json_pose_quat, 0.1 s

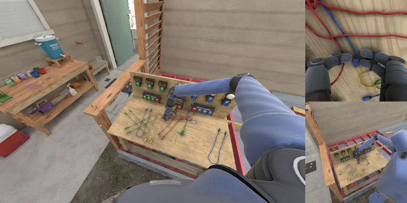R 720 -320 8, 3 -1 -100, -54 84 -2, 20, tips 0 -22 158, 15 20 160, -15 20 160. Camera 136 -25 912, 68 -15 -72, -21 -98 0
{"arm": {"position": [0.720, -0.320, 0.008], "rotation": [0.011, -0.282, 0.959, -0.008], "gripper": 0.020, "thumb": [0.000, -0.022, 0.158], "index": [0.015, 0.020, 0.160], "middle": [-0.015, 0.020, 0.160]}}

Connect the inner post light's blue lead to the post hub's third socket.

{"arm": {"position": [0.721, -0.319, 0.005], "rotation": [0.009, -0.287, 0.958, -0.008], "index": [0.015, 0.021, 0.160]}}
